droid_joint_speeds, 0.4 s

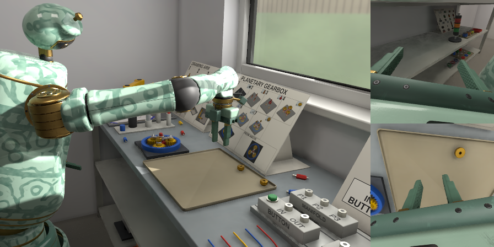R joints 116 21 -101 62 -113 106 -10, 664 -166 859, -1 0 -100, 27 -96 0, 40. L joints -33 20 20 88 164 -89 59, 232 310 607, 69 -72 -7, -71 -66 -25, 110. Torso joints 163. Base. Camera 24 -1100 1276, 45 84 -30, 88 -47 1

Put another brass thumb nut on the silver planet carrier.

[-0.05, -0.11, -0.20, -0.72, 0.17, -0.05, -2.03, 0.63, 0.00, 0.00, 0.00, 0.00, 0.00, 0.00, 0.00, 0.00, 0.000, 0.000, 0.000, 0.000]
